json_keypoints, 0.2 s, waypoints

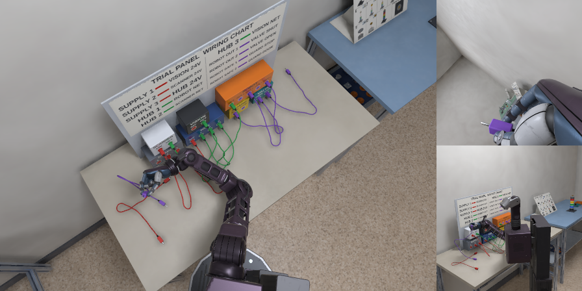R 375 -305 320, 6 99 16, 100 -7 7, 3, tips 14 28 104, 13 49 106, 5 38 53, -9 36 47, -19 35 43. Base. Camera 85 -105 1322, 7 -38 -92, -99 -16 -1
{"arm": {"points": [368.5, -423.7, 301.5, 364.0, -304.6, 319.7, 386.7, -306.2, 321.2], "thumb": [13.5, 28.0, 104.4], "index": [13.4, 49.0, 105.6], "middle": [5.4, 37.8, 52.8], "ring": [-8.5, 36.3, 47.2], "little": [-18.7, 35.3, 42.8]}, "base": [0.0, 0.0, 0.000]}

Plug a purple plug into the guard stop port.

{"arm": {"points": [313.3, -432.6, 334.8, 326.7, -316.2, 362.7, 346.2, -320.4, 363.8], "thumb": [15.4, 45.6, 98.2], "index": [16.2, 31.0, 98.2], "middle": [5.4, 38.1, 53.6], "ring": [-8.7, 35.5, 47.9], "little": [-18.4, 35.3, 42.7]}}
